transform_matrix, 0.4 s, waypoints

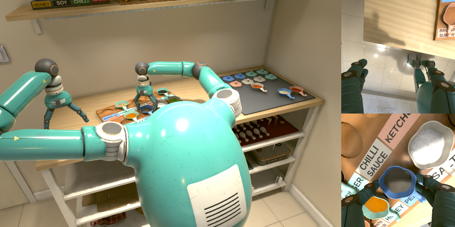R 512 -37 902, -1 1 -100, -65 -76 0, 71, tips 0 -47 146, 12 41 146, -12 40 146. L 323 359 1056, 1 0 -100, 0 -100 0, 126, tips 0 75 145, 12 -74 147, -12 -74 147. Base. Camera -522 292 1578, 76 -35 -56, -44 -90 -4
right matrix: 0.757 -0.654 -0.014 0.512 -0.654 -0.757 0.007 -0.037 -0.016 0.004 -1.000 0.902; gripper: 0.071; thumb: 0.000 -0.047 0.146; index: 0.012 0.041 0.146; middle: -0.012 0.040 0.146
left matrix: 1.000 0.002 0.006 0.323 0.002 -1.000 0.003 0.359 0.006 -0.003 -1.000 1.056; gripper: 0.126; thumb: 0.000 0.075 0.145; index: 0.012 -0.074 0.147; middle: -0.012 -0.074 0.147
base: 0.000 0.000 0.000

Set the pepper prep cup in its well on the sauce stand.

right matrix: 0.757 -0.653 -0.014 0.512 -0.653 -0.757 0.008 -0.037 -0.016 0.004 -1.000 0.902; gripper: 0.075; thumb: 0.000 -0.050 0.146; index: 0.012 0.044 0.146; middle: -0.012 0.043 0.146
left matrix: 1.000 0.002 0.000 0.324 0.002 -1.000 -0.001 0.359 0.000 0.001 -1.000 1.055
